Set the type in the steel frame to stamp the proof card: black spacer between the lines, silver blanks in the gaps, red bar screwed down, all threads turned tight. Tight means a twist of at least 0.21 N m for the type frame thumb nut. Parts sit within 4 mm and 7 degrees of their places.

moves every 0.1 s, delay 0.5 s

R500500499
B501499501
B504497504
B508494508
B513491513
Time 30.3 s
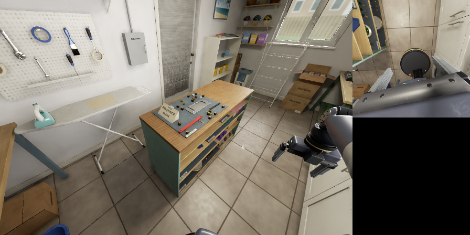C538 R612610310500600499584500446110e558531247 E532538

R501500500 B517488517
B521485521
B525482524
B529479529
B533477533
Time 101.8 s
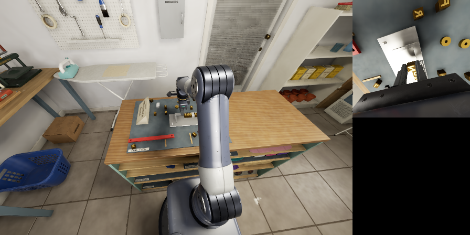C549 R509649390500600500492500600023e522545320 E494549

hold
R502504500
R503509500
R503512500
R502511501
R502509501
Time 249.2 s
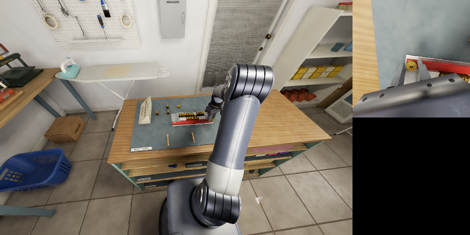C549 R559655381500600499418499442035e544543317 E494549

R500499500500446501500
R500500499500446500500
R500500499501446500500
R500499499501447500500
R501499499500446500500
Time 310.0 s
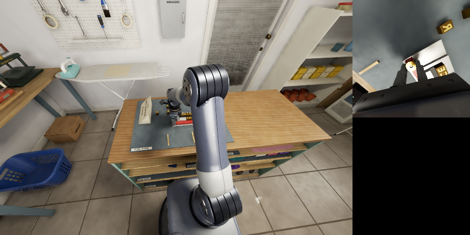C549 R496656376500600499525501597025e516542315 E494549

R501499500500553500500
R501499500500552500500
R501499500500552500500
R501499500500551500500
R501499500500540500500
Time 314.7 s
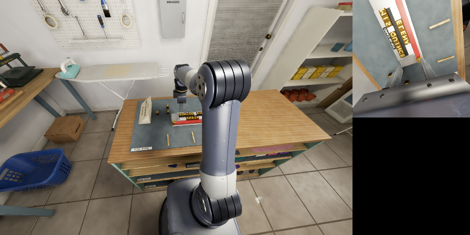C549 R507626383500600500502500400055e523536307 E494549

R501504499
hold
hold
hold
hold
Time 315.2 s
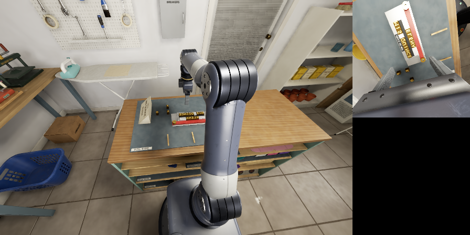C549 R513614388500600499502499400100e526536307 E494549

hold
hold
hold
hold
hold
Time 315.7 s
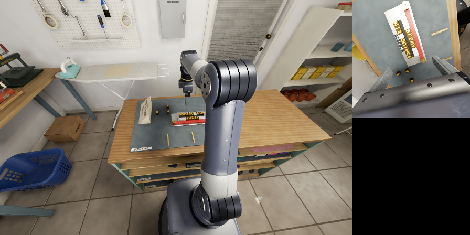C549 R513615388500600499502499400110e526536307 E494549

hold
hold
hold
hold
hold
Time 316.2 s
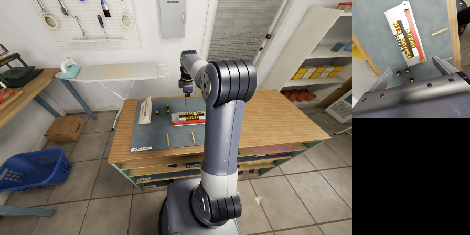C549 R513615388500600499502499400110e526536307 E494549

done
